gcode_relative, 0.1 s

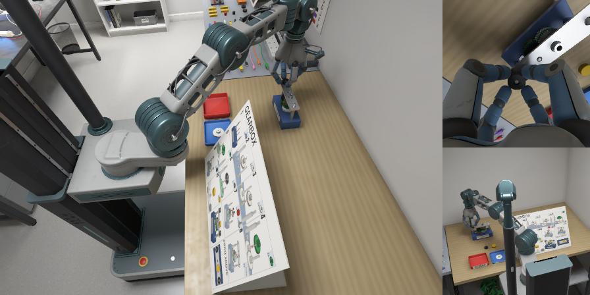R 658 266 979, 0 0 -100, -100 -5 0, 30, tips 0 -24 157, 25 0 158, 0 25 158, -25 0 157. Base. Camera 372 -467 1553, 1 61 -80, 99 -9 -5

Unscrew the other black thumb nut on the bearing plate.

G91 G1 X0.0 Y0.0 Z0.0 A0.0 B0.0 C0.0 S32.1
M100 (thumb) 0.0 -1.1 0.1
M100 (index) 1.7 0.0 0.1
M100 (middle) 0.0 1.7 0.1
M100 (ring) -1.2 0.0 0.2
